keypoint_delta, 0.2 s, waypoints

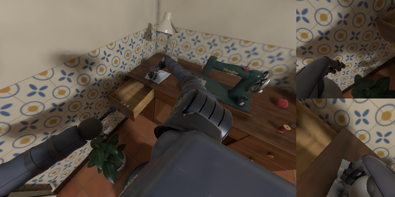R 42 572 735, 0 100 0, -84 0 55, 17, tips 15 30 124, 21 62 125, 4 61 125, -12 61 122, -28 64 109. L -266 510 211, 0 100 0, 82 0 -58, 96, tips 15 12 123, 21 -106 124, 4 -106 125, -13 -107 122, -28 -104 102. Camera 1348, 0 76 65, 100 0 0

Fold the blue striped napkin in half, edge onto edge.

R500508500494500503512501491t501510497i500494498m500498499r500495500l500495500 L500500501500501501500501501
